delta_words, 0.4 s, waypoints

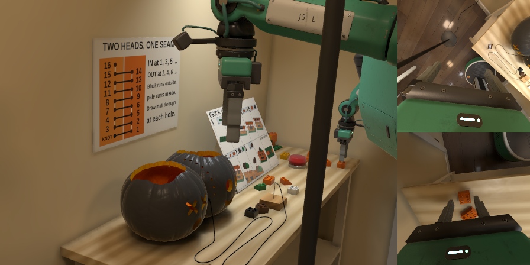R 631 538 1906, 1 100 1, -43 2 -90, 49. L 63 181 802, 0 100 0, -1 0 100, 110. Base. Camera 1345, 1 24 97, 100 -5 0

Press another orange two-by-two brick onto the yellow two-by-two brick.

R left 1 down 1 away 2 tipaway 0 L right 0 tipaway 0 B500500500
